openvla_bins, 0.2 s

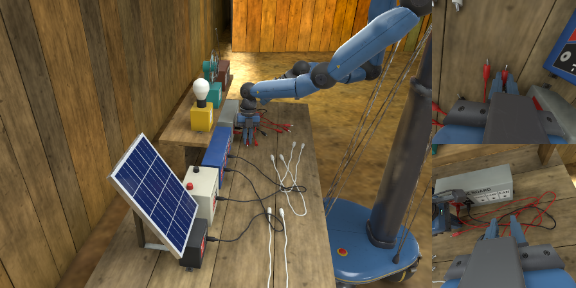R 224 -206 1589, -68 56 47, 17 -51 84, 28. L 139 -15 1489, 1 92 39, -100 1 0, 12. Base. Camera 769, -1 -86 -51

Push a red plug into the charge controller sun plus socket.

128 128 128 128 128 128 76 130 111 117 128 137 133 1 128 128 128
